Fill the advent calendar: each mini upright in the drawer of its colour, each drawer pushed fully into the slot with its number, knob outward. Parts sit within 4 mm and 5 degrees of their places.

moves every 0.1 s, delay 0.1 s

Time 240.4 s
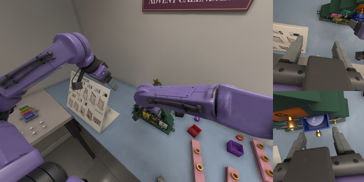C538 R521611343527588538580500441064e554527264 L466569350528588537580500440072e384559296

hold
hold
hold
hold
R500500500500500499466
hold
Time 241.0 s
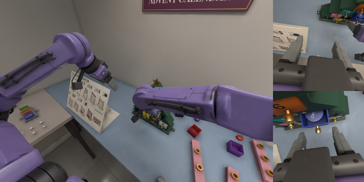C538 R520611343527589538580500441064e554527264 L466569350528588537580500440072e384559296

hold
hold
R501500500
R503500503
R505500505
R506499508
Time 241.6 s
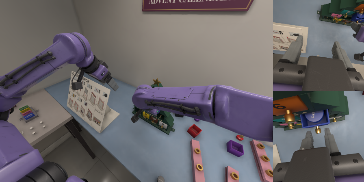C538 R521611343528588538580500441030e554527264 L466569350528588538580500440072e384559296

R507499509
R507500509
R507500509
R507500509
R507500509
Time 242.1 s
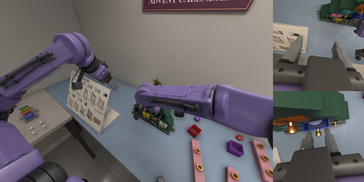C538 R523611347528588537580500441030e555529265 L466569350528588537580500440072e384559296

R506500507
R504500505
hold
R500500500
R497500496
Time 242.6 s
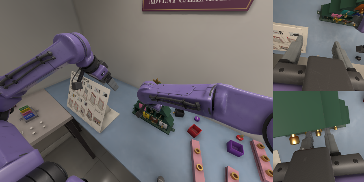C538 R525611349528588537580500441030e555530266 L466569350528588537580500440072e384559296

R494500492
R491500487e499495495
R490499486
R493499490
hold
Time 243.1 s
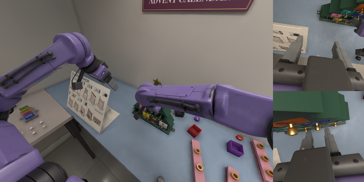C538 R522611345528588538581500441030e554528265 L466569350528588537580500440072e384559296

hold
hold
R497500495500499500540
R494500489500500500540
R497501482500502501522
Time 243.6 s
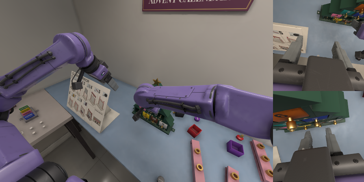C538 R521611344528588538581500441066e554527264 L466569350528588537580500440072e384559296

R503501477499506502500
R517503473498511503500e510488488
R530504470496515503500e517487486
R543505468495519504500e523487484
R550505467495521505500e526487482
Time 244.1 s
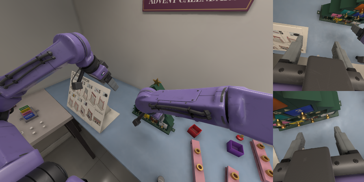C538 R527612334530590532573501431072e558522258 L466570350528588537580500440072e384559296

R554505468495523505500e529488482
R554505469495524506500e529490482
R552505472495524506500e529493483
R551505475496524507500e528495484
R552507480496524507500e529498487
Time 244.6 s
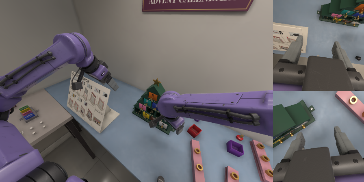C538 R548614321530594516547501412072e570518251 L466570350528588537580500440072e384559296

R556510484497524507500e531502489
R560513488497523506500e533506491
R565516490498522506500e535509492
R567518492499520506500e536511492
R568519493499520506500e536513492
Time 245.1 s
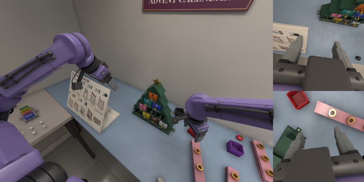C538 R572619316523597504515500401072e584520247 L466569350528588537580500440072e384559296

R568519493500519506500e535515492
R568519493500519506500e534517493
R568519494500518506500e533519492
R568520494501519506500e532522493
R568520494501519505500e531524493
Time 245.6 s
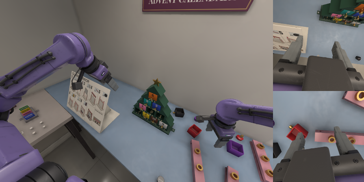C538 R601627313514599498487500401072e599528244 L466570350528588537580500440072e384559296

R567520495502520505500e530525494
R564519495502521506500e528526496
R560518495502521506500e524526497
R549515496503520505500e519522497
R537512497503518504500
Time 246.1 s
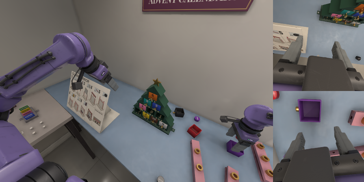C538 R627635311504600498459499409072e610539242 L466569350528588538580500440072e384559296

R522509499503514503500
R511507500502509502500
hold
hold
R500500500500501500500
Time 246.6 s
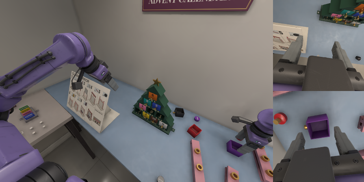C538 R635639311500600500445500416072e612542241 L466569350528588537580500440072e384559296

hold
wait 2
R500505500
R500511500500499500500
R500520499
R499525500
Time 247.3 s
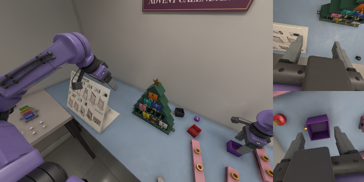C538 R635642311500600500445500416072e613543243 L466569350528588538580500440072e384559296

R499524500
R500518500
R500510500
hold
hold
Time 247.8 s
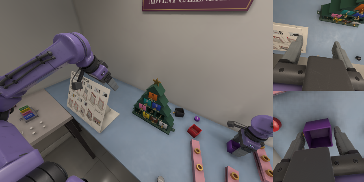C538 R635648311500600500445500416072e613546245 L466569350528588537580500440072e384559296

hold
R500500500500500500480
hold
hold
hold
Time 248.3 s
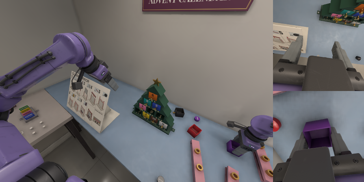C538 R635649311500600500445500416055e613546245 L466569350528588537580500440072e384559296

R500499499
R500494499
R500490499500499500500
R500488500500496500500e502497494
R500490500500493500500
R501491500500488500500
R502490499500483500500
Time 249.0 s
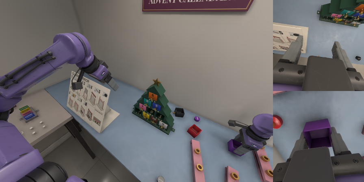C538 R635645311500600500450500414055e614545243 L466569350528588538580500440072e384559296

R504485498500479500500
R506481498500478500500
R507479497500477500500
R507478497500477500500e507500486
R507479497500477500500e507501486
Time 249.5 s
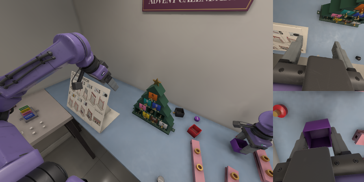C538 R637638310500600500477500403055e615544238 L466570350528588537580500440072e384559296

R507480497500477500500
R507482497500477500500
R506482497500477500500
R506482498499478500500
R506482498499478500500
